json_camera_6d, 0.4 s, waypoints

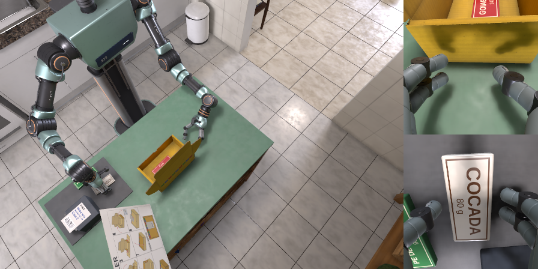R -500 249 1231, 1 40 91, 66 68 -31, 65, tips 0 -42 145, 12 41 146, -12 41 146. L -63 31 1308, -45 87 18, -77 -49 41, 50, tips 0 34 146, 12 -33 146, -12 -34 147. Base. Camera 1251, -1 -41 -91
{"right": {"position": [-0.500, 0.249, 1.231], "rotation": [0.751, -0.608, 0.258, 0.660, 0.684, -0.311], "gripper": 0.065, "thumb": [0.000, -0.042, 0.145], "index": [0.012, 0.041, 0.146], "middle": [-0.012, 0.041, 0.146]}, "left": {"position": [-0.063, 0.031, 1.308], "rotation": [-0.445, -0.042, -0.895, -0.773, -0.488, 0.407], "gripper": 0.050, "thumb": [0.000, 0.034, 0.146], "index": [0.012, -0.033, 0.146], "middle": [-0.012, -0.034, 0.147]}, "base": [0.000, 0.000, 0.000]}

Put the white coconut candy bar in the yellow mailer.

{"right": {"position": [-0.500, 0.251, 1.235], "rotation": [0.751, -0.607, 0.260, 0.660, 0.683, -0.312], "gripper": 0.065, "thumb": [0.000, -0.040, 0.145], "index": [0.012, 0.039, 0.146], "middle": [-0.012, 0.039, 0.146]}, "left": {"position": [-0.064, 0.031, 1.308], "rotation": [-0.445, -0.042, -0.895, -0.773, -0.488, 0.407], "gripper": 0.050, "thumb": [0.000, 0.034, 0.146], "index": [0.012, -0.033, 0.146], "middle": [-0.012, -0.034, 0.147]}, "base": [0.000, 0.000, 0.000]}
